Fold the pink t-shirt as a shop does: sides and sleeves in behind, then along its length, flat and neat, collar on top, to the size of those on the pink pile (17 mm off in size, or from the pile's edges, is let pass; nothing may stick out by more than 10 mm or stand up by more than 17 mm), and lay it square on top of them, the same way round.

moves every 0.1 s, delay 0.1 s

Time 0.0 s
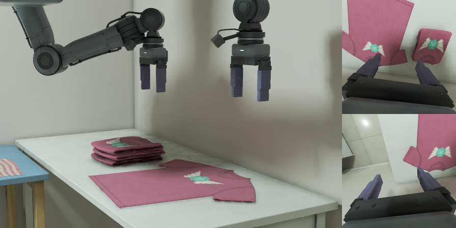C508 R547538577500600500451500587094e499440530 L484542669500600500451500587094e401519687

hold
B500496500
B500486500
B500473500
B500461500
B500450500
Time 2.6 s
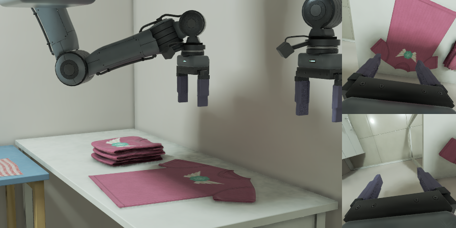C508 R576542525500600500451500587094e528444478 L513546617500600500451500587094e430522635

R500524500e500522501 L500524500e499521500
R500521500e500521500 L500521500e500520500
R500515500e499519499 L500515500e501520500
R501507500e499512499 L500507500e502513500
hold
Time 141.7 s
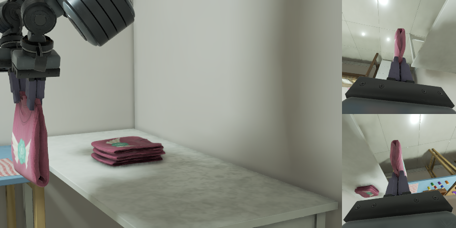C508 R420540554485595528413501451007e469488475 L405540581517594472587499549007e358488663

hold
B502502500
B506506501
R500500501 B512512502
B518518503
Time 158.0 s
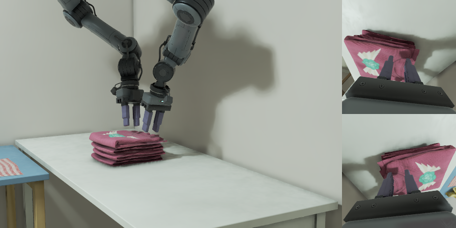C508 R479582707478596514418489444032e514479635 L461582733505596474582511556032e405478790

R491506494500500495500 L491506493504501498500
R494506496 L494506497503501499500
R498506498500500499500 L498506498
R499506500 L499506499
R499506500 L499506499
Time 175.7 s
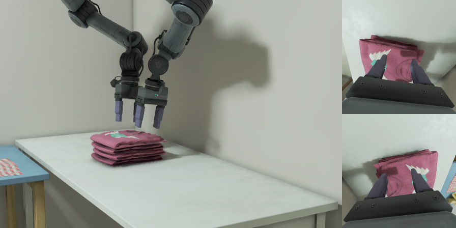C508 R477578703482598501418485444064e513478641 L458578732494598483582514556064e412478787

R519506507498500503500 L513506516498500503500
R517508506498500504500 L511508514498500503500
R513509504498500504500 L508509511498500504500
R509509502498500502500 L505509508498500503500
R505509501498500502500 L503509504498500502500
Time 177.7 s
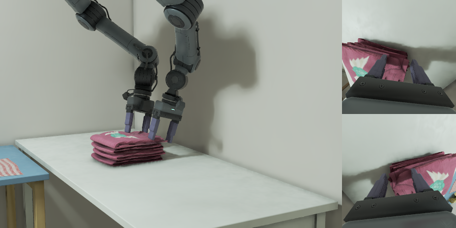C508 R488590707473596494420474446064e508480652 L465591740485596477580526554064e420481778

R498500498 L497500498
R498500498 L497500498
R497500498 L497500498
R497500498
R498500499 L498500499
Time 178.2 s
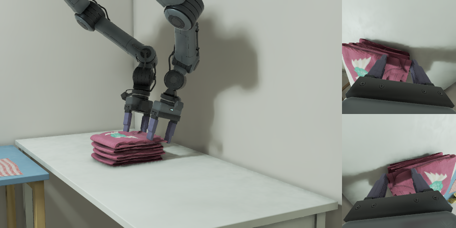C508 R486590706473596494420474446064e508481650 L463591739485596477580526554064e419481779

R498500499 L498500499
L498500499
R499500499
hold
hold
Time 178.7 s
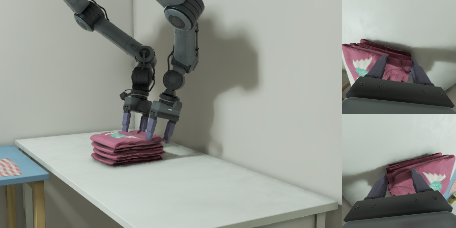C508 R486590705473596494420474446064e508481649 L463591739485596477580526554064e418481779

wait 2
R500501500
L501501501
R500502500 L502501502
L502501501
R500502501 L502500501
R500501501 L502500501
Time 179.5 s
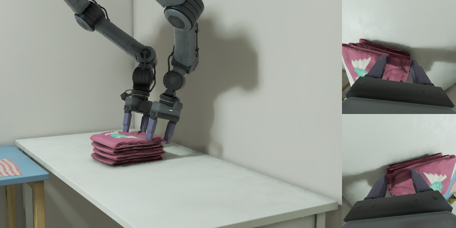C508 R486591705473596494420474446064e508481650 L463591739485596477580526554064e419481778

R501501501 L502500502
L502500502
R501500501 L502500501
R502500501 L502500501
R502500501 L502500501
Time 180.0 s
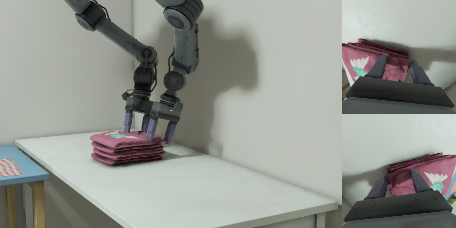C508 R486591706473596494420474446064e507481650 L464591740485596477580526554064e420481778

L502500502
R501499501 L502500502
R502500501 L502500501
R502500501 L503500501
R501500501e502497503 L503500501
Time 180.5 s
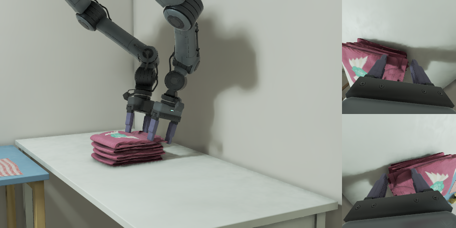C508 R487591706472596494420474446064e507481651 L466591741485596477580526554064e420481778

R501500501 L502500502
R502500501 L502500502
R501500501 L502500502
R501500501 L502500501
hold
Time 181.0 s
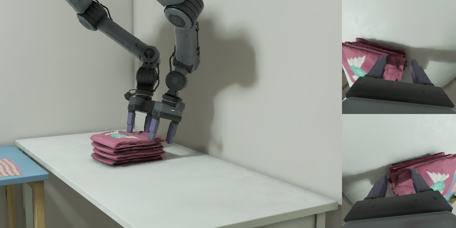C508 R488591707473596494420474446064e508480652 L467591742485596477580526554064e421480777

hold
hold
R500501500 L500502500
R500502500 L500503500
R500503500 L500503500
R500503500 L500503500
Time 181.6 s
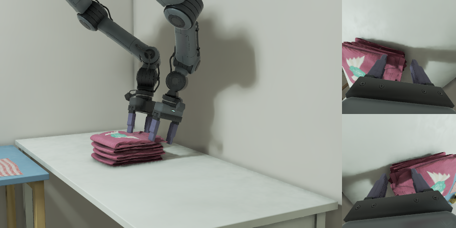C508 R488592707472596494420474446064e508480652 L467592742485596477580526554064e422481777

L501502500
R501500501 L502501501
R502500501
R502500501 L502501502
R502501501 L503501502
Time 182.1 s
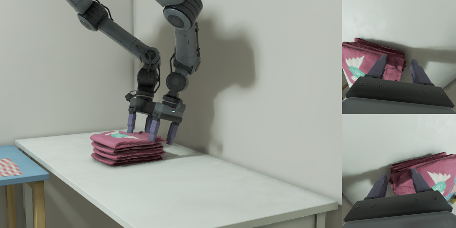C508 R488592707472596494420474446064e507480653 L467592742484596476580526554064e422481776

L503501502
R502500501 L503500502
R503500501 L503500502
R503500502 L503501503
L503501502
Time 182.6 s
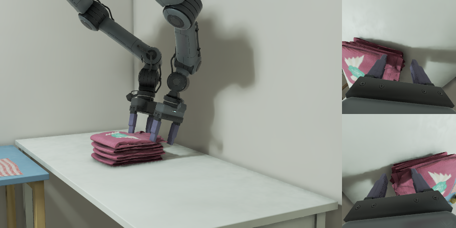C508 R489592708472596494420473446064e507480654 L468592743484596476580526554064e423481775

R501500501 L503500502
R502500501 L503500502
L503501502
R502500501 L503501502
hold
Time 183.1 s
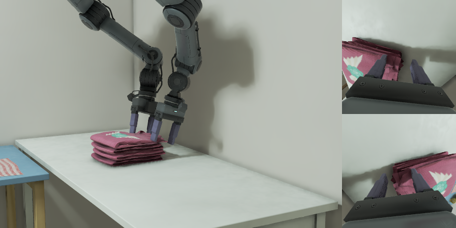C508 R490592708472596494420474446064e507480654 L469592744484596476580526554064e424480775

hold
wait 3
R500498500 L500499500
R500496500 L500497500
R501495500 L501495501e502495504
R500494500 L501494501
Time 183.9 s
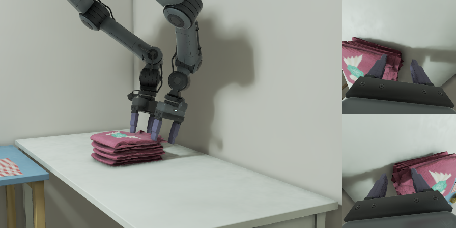C508 R490591708472596494420474446064e507480654 L469592744484596476580526554064e424480775

R500493500 L500494500
R500493500 L499494499
R500493500 L500493500
R500493501 L501492500
R500492500 L500491500
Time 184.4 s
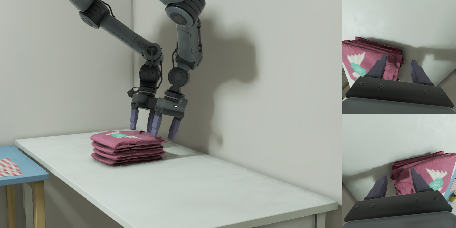C508 R490587708473596494420474446064e509478652 L470588744485596477580526554064e424478778

R499492500 L499491500
R496492501 L498491501500500499500
R492492504499499499500 L496490502501500498500
R485491507 L493490503501500498500
R479491509499499499500 L491490505501500498500
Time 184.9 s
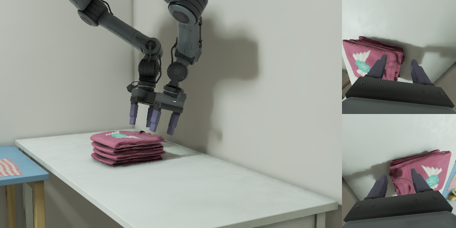C508 R488583709473596493420474446064e510477652 L469583744486596477580524555064e421476782

R477493509499500499500 L489489506501500497500
R477496510499500499500 L487489506500500497500
R478499510498499499500 L486489507500500498500
R480501509 L486490506500500498500
R481503509499500499500 L488491506501500497500
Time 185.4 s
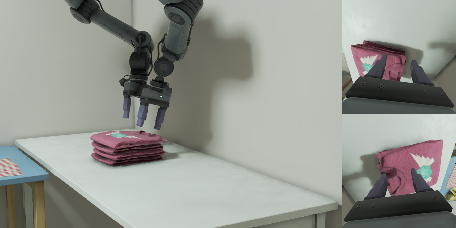C508 R477580714475596491420474445064e507478657 L463577747491597479581520555064e411473790

R481504507499500499500 L488492505501500497500
R485504506499500499500 L488492505500500498500
R490505505499500499500 L489492505500499498500
R494505503 L491493504501499497500
R497505501 L491494503501500497500
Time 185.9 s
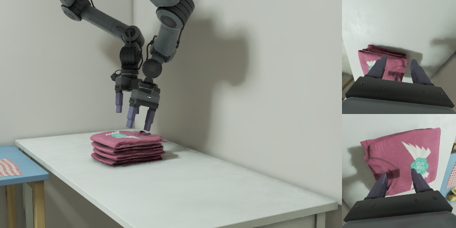C508 R468582718477597489420475446064e501480663 L457572750495598480582515555064e402470796

R499505500 L491494503500500498500
R500506500 L491495503500500498500
R500506500 L492496503500500498500
R499505500 L492496503500500498500
R500504500 L494496503501500498500
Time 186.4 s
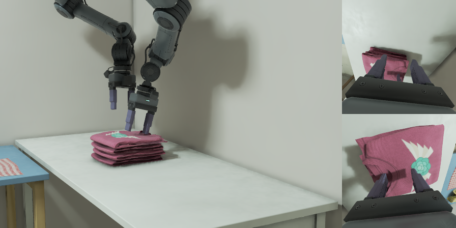C508 R467585718477597489420475446064e499482664 L451569752500598481582511556064e394468800

R500504500 L494497502
L497499500500500499500
hold
R500500501 L500500500
hold
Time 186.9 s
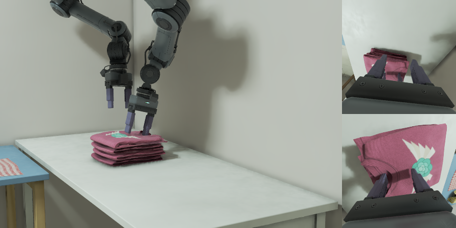C508 R467587718477597489420475446064e498482665 L449568753503598482582508556064e390467801

hold
hold
hold
R500501500
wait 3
R500501500
hold
hold
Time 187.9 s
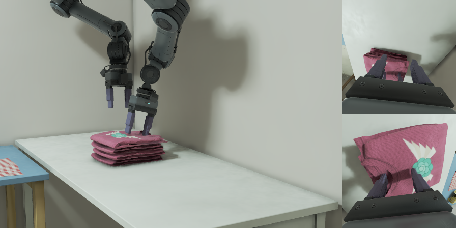C508 R467587718477597489420475446064e498482665 L449568753503598481582508556064e390467801

hold
R500501500
R501501500
R501501501
R502500501
R501500501
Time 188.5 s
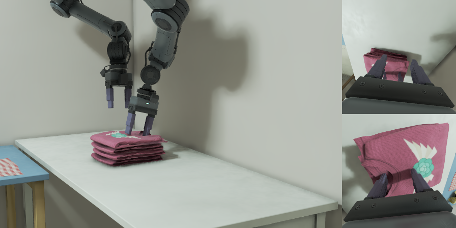C508 R467588718477597489420475446064e498482665 L449568753503598481583508556064e390467801

R501501501
R501502501
R502502501
R502501501
R502501501
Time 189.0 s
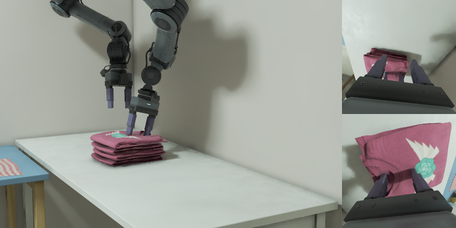C508 R468588719477597489420475446064e497482666 L449568753503598481582508556064e390467801

R502502501
R502502501
R502502501
R503502501
hold
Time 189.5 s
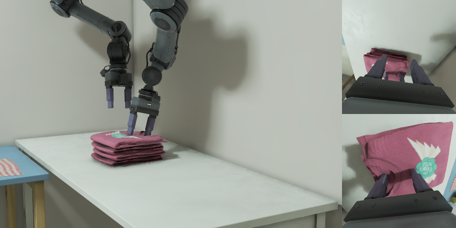C508 R468588719477597489420475446063e497482666 L449568753503598481583508556064e390467801

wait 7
R502502501
R503502501
R503502501
R503502501
R504502501
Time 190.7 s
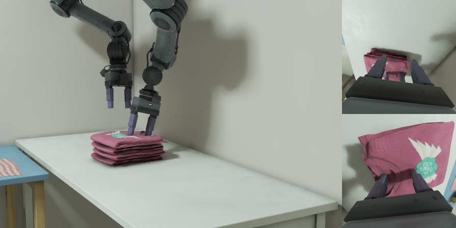C508 R469588720477597489420475446063e497482667 L449568753503598481582508556064e390467801

R504502501
R503502501
R503502501
hold
hold
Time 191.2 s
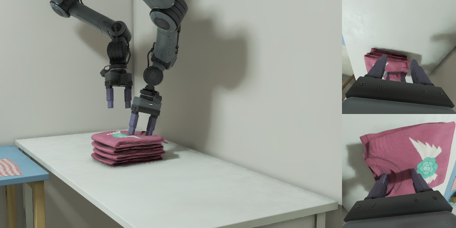C508 R470588720477597489420475446063e497482667 L449568753503598481582508556064e390467801

hold
R502501500
R502499500
R502497500
R501495500
R500493500
R500493500
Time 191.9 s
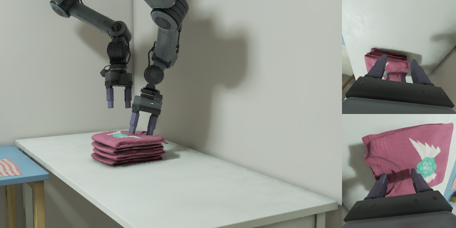C508 R470587720477597489420475446064e497481667 L449568753503598481582508556064e390467801

R500492500
R500491500
R500491500
R500491499
R502489496501500500500
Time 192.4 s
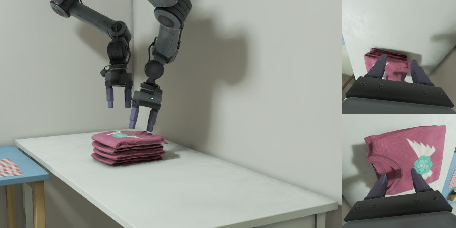C508 R470583720477597489420475446064e500480666 L449568753503598481583508556064e390467801

R506488491503500499500 L500500500
R510487485504500498500
R512487480504501498500
R514487478504501498500
R514488477504500499500
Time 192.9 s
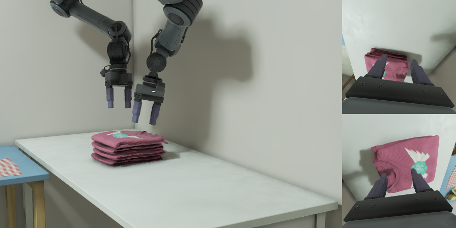C508 R474576714480598494419480445064e508478654 L449568753503598481583508556064e390467801

R513489478504500499500
R512491480503500498500
R510492482503500498500
R509492483503500499500
R510493482502500499500
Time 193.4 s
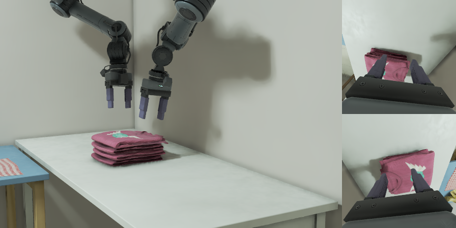C508 R481570703483599502418487444064e516475637 L449568753503598481583508556064e390467801

R510494483502500498500e508491479
R508494485502500498500
R507495486502500499500
R507496488502500499500
R506497490
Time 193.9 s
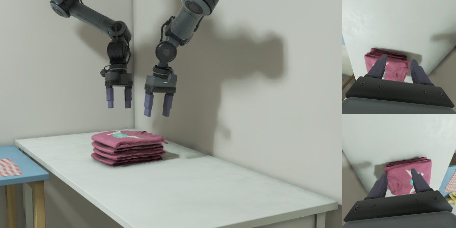C508 R486567695485599505418491444064e520471626 L449568753503598481582508556064e390467801

R504498494
hold
hold
hold
R494501500501500499494 L498500494501500499494
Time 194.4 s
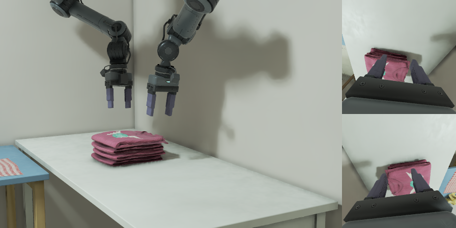C508 R488565691486599507418492443064e521470622 L449568753503598482582508556064e390467801

R488502500502501498500 L495500487502500498500
R483503499502501497500 L492501482502500498500
R482503499502500496500 L492501481503500498500
R482503500502500496500 L493501479503500497494
R480503499502500496494 L492502477503500496500e501506496
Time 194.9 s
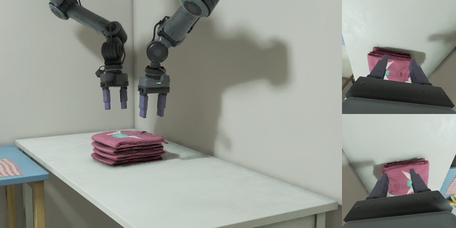C508 R482566691491599510417498444058e519472621 L446568746506599485583503556058e390469800

R478505499503500496500 L490503477504500496494
R478505499503500496494 L491503477504500496500
R479506498503500495500 L491504476504500496494
R479506499503500495494 L491505477504500496500
R478507498503500495500e492510505 L491505478504500496494
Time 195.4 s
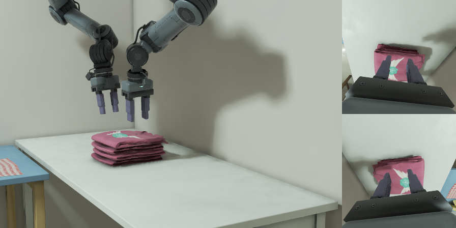C508 R469569690500599515417509444040e515478622 L441570732514599493582492556042e390474797

R479507498503500495494 L491505479504500496500
R480508498502500496500 L491506479504500496496
R481508498502500496500 L492507480504500496500
R482508499502500496500 L493508482503500497500
R483509498502500496500 L493509483502500497500
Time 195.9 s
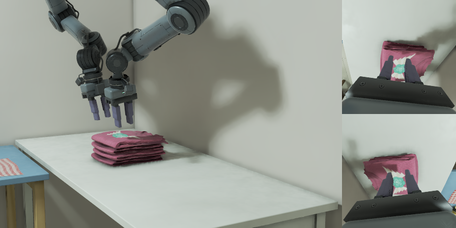C508 R458574689508598520419518445034e510484624 L437573721521598501581482555032e390482791

R485510498502500496500 L493509484502500497500
R486509498502501497500 L494509486503500497500
R488508498502501497500 L495509488503500497500
R489508499502500497500 L496509490502500497500
R491508499 L496508492501500498500
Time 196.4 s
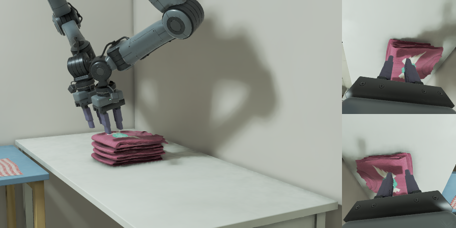C508 R451578688514596523419525446034e507487629 L433578713526597505580476554032e394485787

R492506499501500498500 L497506493501500498500
L499504496
hold
L500500500
R500501500
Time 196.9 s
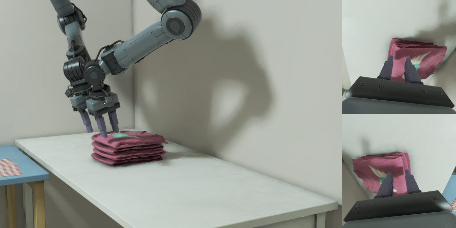C508 R447581688517595524420528447034e506488633 L432581710528596507580473554032e399486784

hold
hold
R500502500 L500502500
R500504500 L500504500
R501506500 L501506500
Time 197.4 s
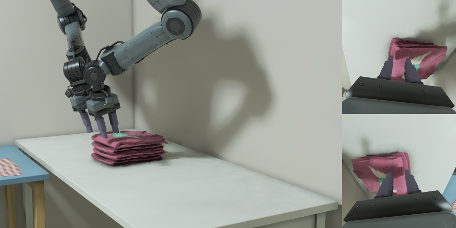C508 R447582688517595524420528447034e506488633 L432581710528596506580473554032e400486784

R501507501 L501507500
R501507501 L501508500
R500508500500499500500 L500508501
R500508500 L500508501e506500496
R501508501 L501508500
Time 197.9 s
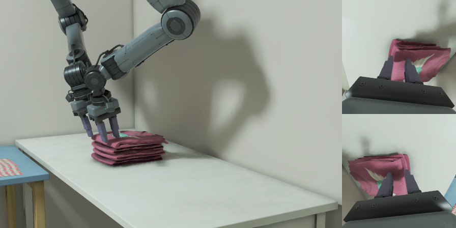C508 R448586688517595524421528446034e505488636 L432585710528596506580473554032e401487783

R501507500 L502507500
R501507500 L500507500
R500507501 L500507501
R500506501 L500506501
R501505500 L500505500
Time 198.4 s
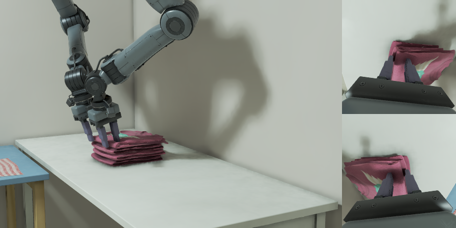C508 R448589689517595524421528446034e504488638 L433589711528596507580473554032e403487781

R501504500 L500504500
hold
R500501500
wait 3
R501501501500500501497 L501501501500499500497
R502500501 L502500501
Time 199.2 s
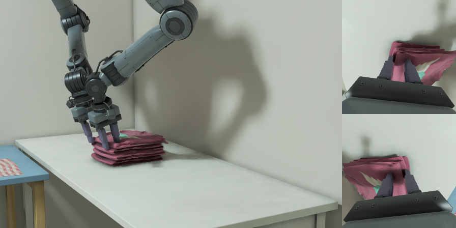C508 R448591688517595524421528446034e504488639 L433590711528596507580473554032e403487781

R503500501500500500496 L503500502500500500496
R503500502 L503500502
R504500502 L502500502500500500497
R504500502500500500497 L502500502
R503500502 L502500502500500500497
